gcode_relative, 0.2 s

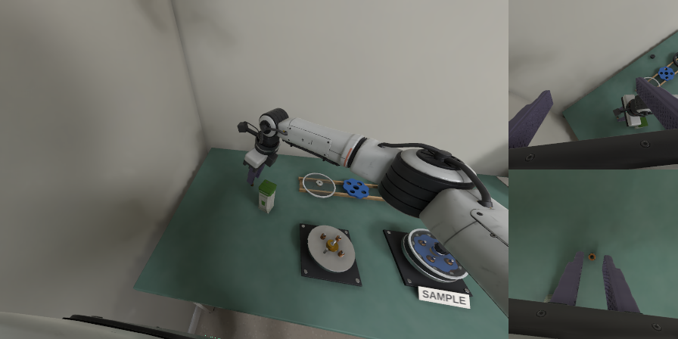R 580 84 50, 13 23 -96, 88 -47 1, 30. L 586 183 602, 57 -31 -76, -48 -88 0, 128. Base. Camera 151 13 516, 71 11 -70, 16 -99 0

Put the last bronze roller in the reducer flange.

T1 G91 G1 X1.5 Y4.5 Z-12.0 A-0.1 B0.5 C0.0 S29.5
